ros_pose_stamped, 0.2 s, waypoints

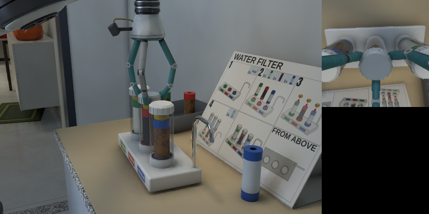R 491 -278 182, 0 0 -100, 53 85 0, 48, tips 0 -30 198, 26 16 199, -26 16 199. Base. Camera 235 -1075 409, 32 90 -29, 94 -34 -1
pose: {position: {x: 0.4910, y: -0.2783, z: 0.1820}, orientation: {x: 0.276, y: 0.961, z: 0.002, w: 0.000}}
gripper: {position: 0.0476}
thumb: {thumb_x: 0.0000, thumb_y: -0.0297, thumb_z: 0.1981}
index: {index_x: 0.0261, index_y: 0.0155, index_z: 0.1989}
middle: {middle_x: -0.0259, middle_y: 0.0162, middle_z: 0.1986}
base: {forward: 0.0000, left: 0.0000, turn_left: 0.000}

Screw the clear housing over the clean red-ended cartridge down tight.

pose: {position: {x: 0.4913, y: -0.2780, z: 0.1829}, orientation: {x: 0.527, y: 0.850, z: 0.002, w: 0.000}}
gripper: {position: 0.0331}
thumb: {thumb_x: 0.0000, thumb_y: 0.0005, thumb_z: 0.1879}
index: {index_x: -0.0125, index_y: -0.0069, index_z: 0.1822}
middle: {middle_x: 0.0124, middle_y: -0.0074, middle_z: 0.1829}
base: {forward: 0.0000, left: 0.0001, turn_left: 0.000}
